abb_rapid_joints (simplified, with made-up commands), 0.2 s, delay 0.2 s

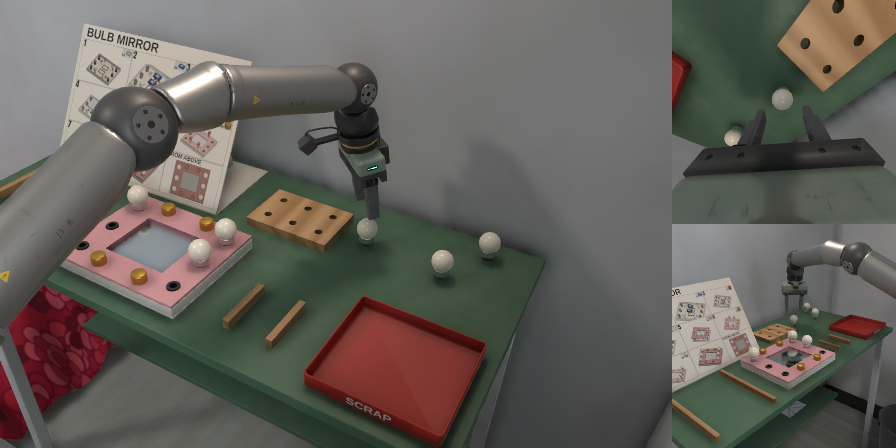R joints -1 62 -32 46 25 69 22, 757 -159 95, 12 -12 -99, 68 73 0, 53. Torso joints 417. Base. Camera -82 -535 702, 72 37 -58, 48 -88 3
MoveAbsJ [-0.8,61.9,-32.0,45.7,24.7,69.2,22.1], v10, fine, tool0;
g_MoveTo 52.7;
Set_torso [416.6];
Set_base [0.0,0.0,0.0];

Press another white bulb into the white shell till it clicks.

MoveAbsJ [-0.4,62.2,-31.9,45.1,24.7,69.0,21.8], v20, fine, tool0;
